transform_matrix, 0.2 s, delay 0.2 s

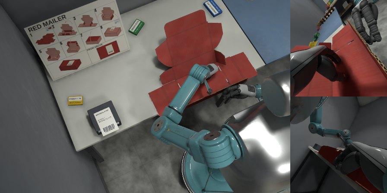R 289 -44 800, 25 78 -57, 42 44 79, 0, tips 11 42 121, 22 48 125, 3 50 126. L 418 -12 798, 7 2 -100, -31 95 0, 44, tips 15 -17 125, 21 -76 125, 4 -77 125. Base. Camera 19 512 2122, 31 -14 -94, -42 -91 0
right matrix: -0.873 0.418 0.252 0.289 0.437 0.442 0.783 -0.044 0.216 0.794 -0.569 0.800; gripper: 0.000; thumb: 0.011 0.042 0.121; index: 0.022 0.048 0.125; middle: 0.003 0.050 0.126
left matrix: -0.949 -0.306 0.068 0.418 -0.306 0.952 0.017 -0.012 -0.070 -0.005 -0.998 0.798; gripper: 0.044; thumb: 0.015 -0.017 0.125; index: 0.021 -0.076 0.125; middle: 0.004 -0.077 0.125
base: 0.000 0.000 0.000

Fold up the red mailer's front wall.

right matrix: -0.942 0.282 0.180 0.322 0.329 0.686 0.648 -0.044 0.059 0.670 -0.740 0.830; thumb: 0.010 0.043 0.121; index: 0.022 0.047 0.125; middle: 0.003 0.051 0.126
left matrix: -0.950 -0.304 0.070 0.417 -0.305 0.952 0.001 -0.011 -0.067 -0.020 -0.998 0.783; gripper: 0.029; thumb: 0.017 -0.023 0.124; index: 0.021 -0.076 0.126
